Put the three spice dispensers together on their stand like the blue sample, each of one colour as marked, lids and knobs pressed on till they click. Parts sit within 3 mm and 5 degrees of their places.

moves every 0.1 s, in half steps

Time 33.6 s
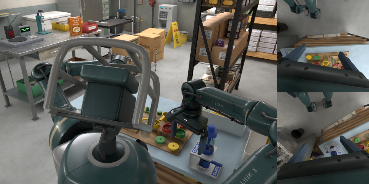C529 R548639403499600500434499576110e585580338 L485639453500600500435500576110e411598455

hold
B499503499
B496509497
B491518495
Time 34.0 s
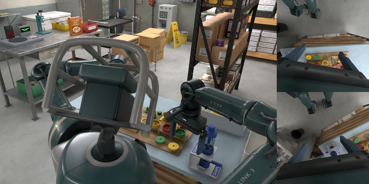C529 R547639403499600500435499576110e584580338 L484639454500600500435500576110e410598456

B488525494
B487528493
B488526493
B490521494
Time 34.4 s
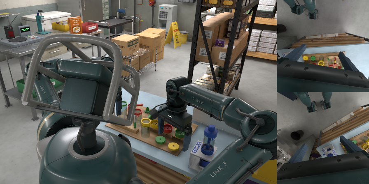C529 R536639407499600500436499577110e572580341 L474639459500600500436500577110e401598462

B493513496
hold
B500501500
hold
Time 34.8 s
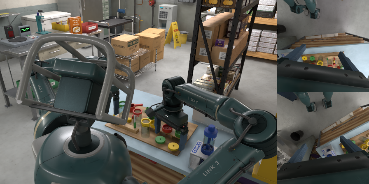C529 R534639408499600500437499578110e569580342 L472639460500600500437500578110e398598464

B499502499
B498503499
B498504499
B498505499
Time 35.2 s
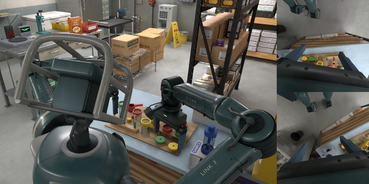C529 R532639408499600500437499578110e568580342 L471639461500600500437500578110e397598465

B497506498
B497506498
B497507498
B497508498
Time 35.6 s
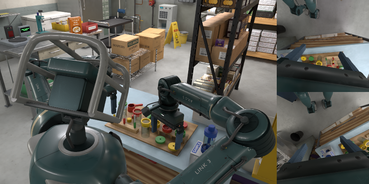C529 R530639409499600500438499578110e565580343 L469639462500600500438500578110e395598467

B496508498
B496508498
B496509498
B496509498
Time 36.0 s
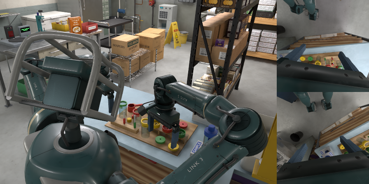C529 R527639410499600500438499578110e561580344 L466639464500600500438500579110e392598469

B495509497
B495509497
B495510497
B495510498
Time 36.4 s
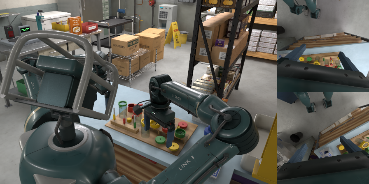C529 R523639412499600500439499579110e557580345 L463639466500600500439500579110e389598471

B495510497
B496510497
B496510497
B496509498
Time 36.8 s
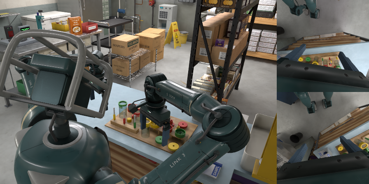C529 R520639413499600500439499579110e553580346 L459639468500600500439500580110e386598474

B496508498
B496508498
B496508498
B496508498
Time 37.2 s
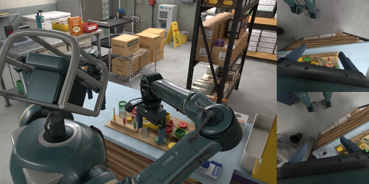C529 R516639415499600500440499580110e549580347 L456639470500600500440500580110e383598476

B496507498
B497507498
B498506498
B498505498
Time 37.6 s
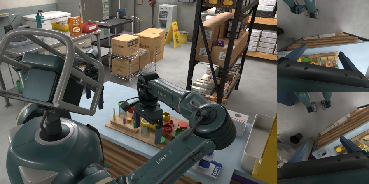C529 R514639416499600500440499580110e546580348 L454639471500600500440500580110e380598478

B498504499
B498503499
B499502500
B499502500
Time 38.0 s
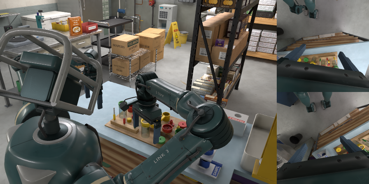C529 R512639416499600500440499580110e545580349 L453639472500600500441500580110e379598479

hold
hold
hold
hold
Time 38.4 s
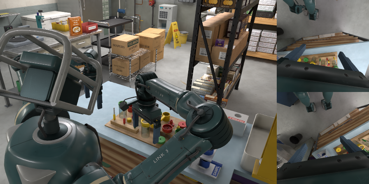C529 R512639416499600500440499580110e544580349 L453639472500600500441500580110e379598479

hold
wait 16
R500494500 L500494500
R500482500e500482500 L500482500e500482500
R500470500e500468500 L500470500e500468500
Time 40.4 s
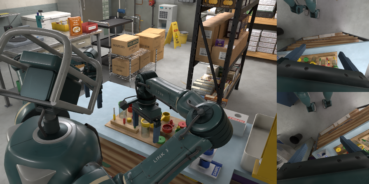C529 R512638416499600500440499580110e544579349 L453637472500600500441500580110e379597479

R500470500e500466500 L500470500e500466500
R500482500e500478500 L500480500e500480500
Re500492500
L500500500
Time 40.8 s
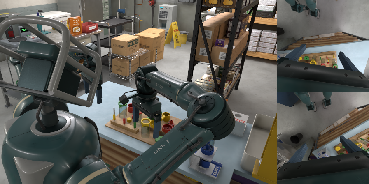C529 R512633416499600500440499580110e544574349 L453633472500600500441500580110e379592479

hold
R500498500
hold
L502500498
L511498489
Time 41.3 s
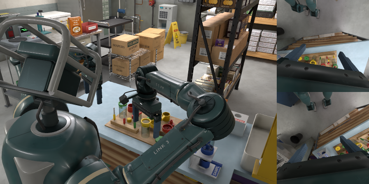C529 R512633416499600500440499580110e544574349 L453633472500600500441500580110e379592479

L525494474502500500500
L538494458502498500500
L545498447
L543502445
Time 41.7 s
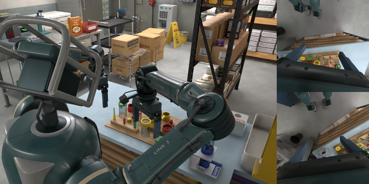C529 R512633416499600500440499580110e544574349 L461632462500600501440499580110e386580477

L533504454
L518504473498500500500
L505502490
L500500498498500498500
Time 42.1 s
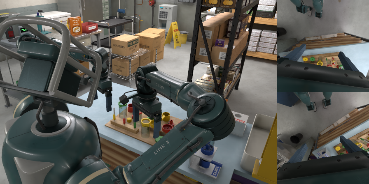C529 R512633416499600500440499580110e544574349 L465633457499600501440499580110e392574475

hold
hold
hold
B500503500
B500507500
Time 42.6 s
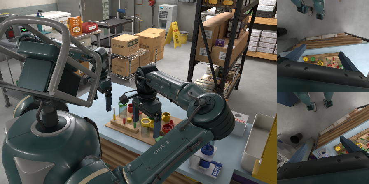C529 R512633416499600500440499580110e544574349 L465633457500600500440500580110e391574476

B500511500
B500516500
B500520500
B501523500
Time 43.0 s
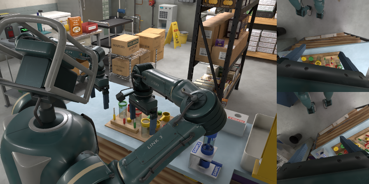C529 R508633422499600500440499580110e540574354 L461633462500600500440500580110e387574481

B501526500
B500529500
B500532500
B500535500
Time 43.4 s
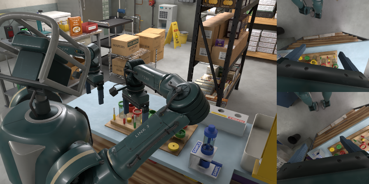C529 R502633430499600500440499580110e533574364 L454633471500600500440500580110e380574491

B501536500
B501537500
B501538500
B500538500
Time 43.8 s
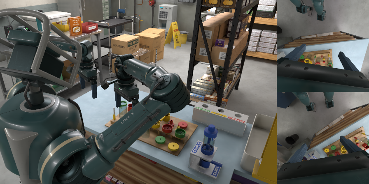C529 R492633445499600500440499580110e524574377 L444633485500600500440500580110e371574504

B500538499
B500537499
B501536500
B501535500
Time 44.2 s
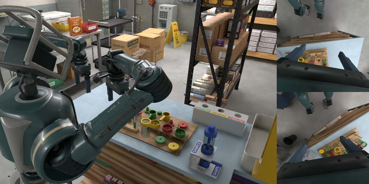C529 R483633456499600500441499580110e514574390 L435633497500600500440500580110e361575517

B500533500
B500530500
B500526500
B500523500
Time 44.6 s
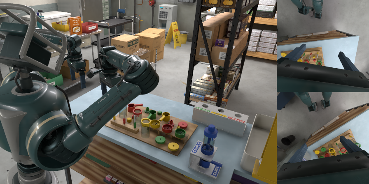C529 R474633468499600500441499580110e506574401 L426633509500600500440500580110e354575527

B500520500
B501516500
B501511500
B500507500
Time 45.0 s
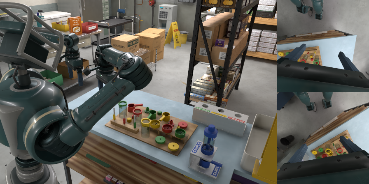C529 R470633474500600500441500580110e502574407 L422633515500600500440500580110e349575533

hold
B499502500
B499503500
B498506499
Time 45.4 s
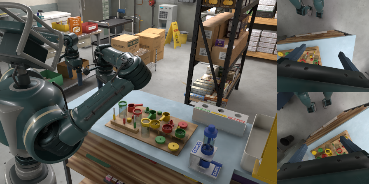C529 R469633475499600500441499580110e501574407 L421633515500600500440500580110e348575534

B496509498
B495512498
B494515497
B493517497
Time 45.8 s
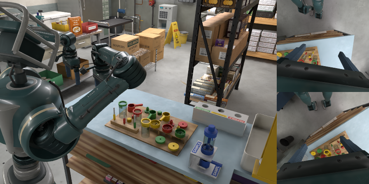C529 R466633477499600500441499581110e496574409 L418633518500600500440500580110e345574537

B491519497
B491521496
B490524496
B489526496
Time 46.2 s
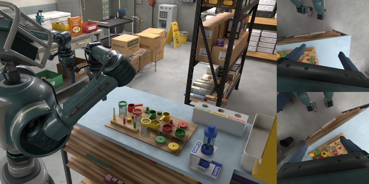C529 R457633481499600500442499581110e488574413 L410633523500600500441500581110e337574543

B488528495
B487530494
B487531494
B486533494
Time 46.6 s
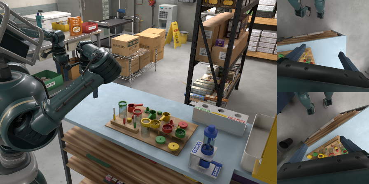C529 R446633487499600500443499582110e475574419 L400633530500600500443500582110e327574551

B486534494
B485536494
B484537494
B483538493
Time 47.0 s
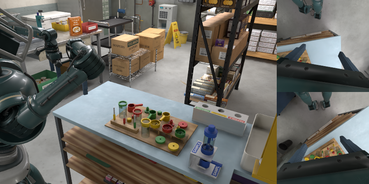C529 R435633494499600500445499583110e461574426 L389633537500600500444500583110e315574560

B484539493
B484540493
B483540493
B483540493
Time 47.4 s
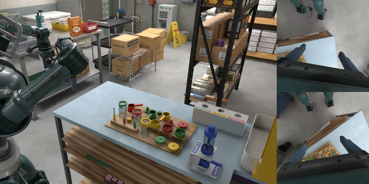C529 R420633503499600500446499584110e445574434 L376633547500600500446500584110e302574572

B483540493
B483540493
B483540493
B483540493
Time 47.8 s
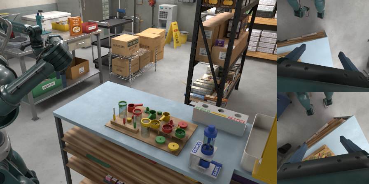C529 R404633513499600500448499586110e429574443 L360633558500600500448500585110e289574583

B483539493
B484538493
B485537493
B485536494
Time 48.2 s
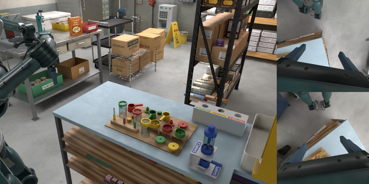C529 R390633522499600500450499587110e414574451 L347633568500600500450500586110e277574595

B485535494
B486533494
B487531494
B487529495
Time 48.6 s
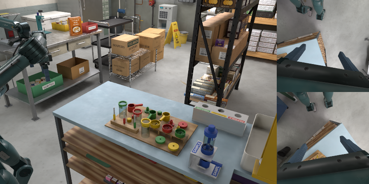C529 R379633529500600500452499588110e401574459 L337633576500600500451500587110e267574605

B488528495
B489526496
B490524496
B491521496
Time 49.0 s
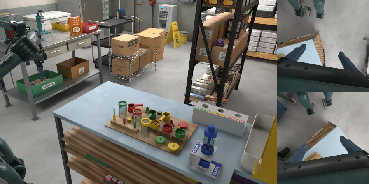C529 R369633537500600500453499588110e391574465 L328633584500600500452500588110e258575613

B492519496
B493517497
B494514498
B495511498
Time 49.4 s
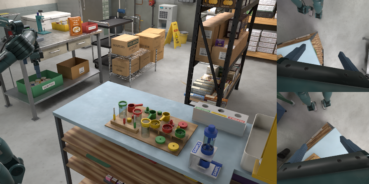C529 R363633541500600500454499589110e384574469 L322633589500600500453500588110e253575618

B496509498
B497506499
B499503500
B500502500
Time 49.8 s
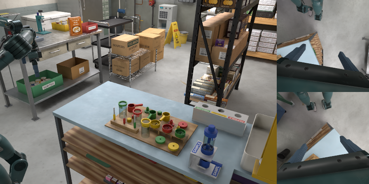C529 R361633543500600500454499589110e382574471 L320633590500600500453500588110e251575620

B500503499
R500500500 B500506497
B501509495
B501513493
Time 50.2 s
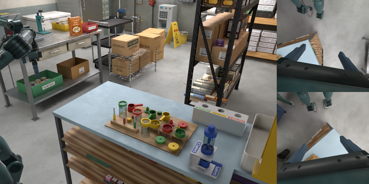C529 R360633543499600501455499589110e380574472 L320633591500600500454500589110e251574622

B501516491
B502520490
B502523489
B502525487
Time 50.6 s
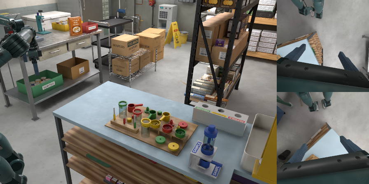C529 R358633549499600501457499591110e376574477 L320633598500600500457500590110e252574631

B502527486
B503530485
B503532483
B503534482
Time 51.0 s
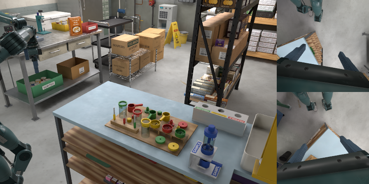C529 R356633556499600501461499592110e370574484 L319633607500600500460500592110e253574644

B503536481
L500500500 B504537481
B504538481
B504539480
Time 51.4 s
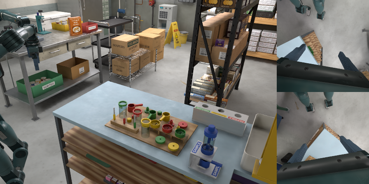C529 R353633568500600501467499594110e363574494 L319633621500600500466500594110e255574660

B504539480
B504539480
B503539480
B503538480
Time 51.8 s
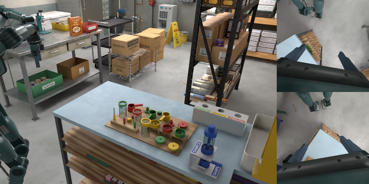C529 R351633580500600501473499596110e356574505 L320633634500600500472500596110e259574678

B504537480
B504536481
B503535482
B503534483
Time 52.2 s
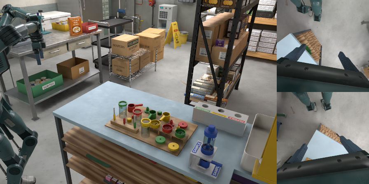C529 R349633590500600501478499598110e351574515 L322633647500600500478500597110e263574693

B503532484
B503529485
B502526486
B502523488
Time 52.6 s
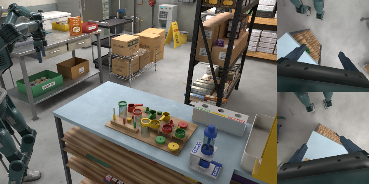C529 R348633599500600501483499599110e346574524 L324633657500600500482500598110e267574706

B502521490
B502518491
B501514492
B501511494
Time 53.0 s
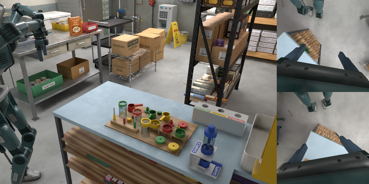C529 R348633605500600500486499599110e344574530 L325633663500600500485500599110e270574714

B500508496
hold
B500501499
B501502499
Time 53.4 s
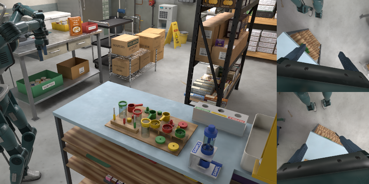C529 R348633606500600501487499599110e343574531 L326633665500600500486500599110e271575716

B502504499
B504506499
B505507498
B506509497
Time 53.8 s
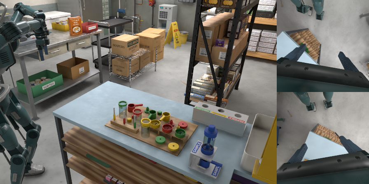C529 R349633608500600501487499599110e344574533 L327633667500600500486500599110e272574718

B507512497
B508514496
B509515496
B510517495
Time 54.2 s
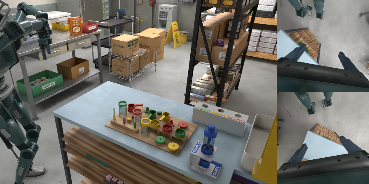C529 R352633613500600501488499599110e346574538 L330633672500600500487500599110e276574724

B511519495
B512520494
B513522494
B515524493
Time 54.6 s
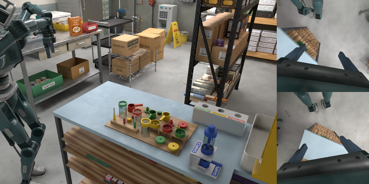C529 R356633621500600501490499599110e349574546 L336633680500600500489500599110e282574733

B516525493
B516526492
B517528492
B518530492
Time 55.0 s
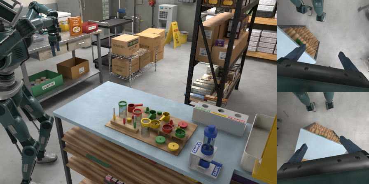C529 R362633631500600501492499600110e353574556 L343633690500600500491500600110e291574745

B519531492
B519532491
B520534490
B521535490
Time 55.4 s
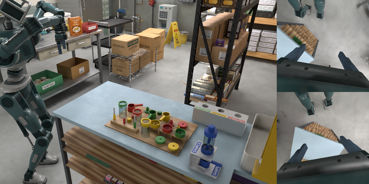C529 R368633641500600501494499600110e359574569 L351633701500600500494500600110e301574759

B522536490
B522536490
B523537489
B524538489
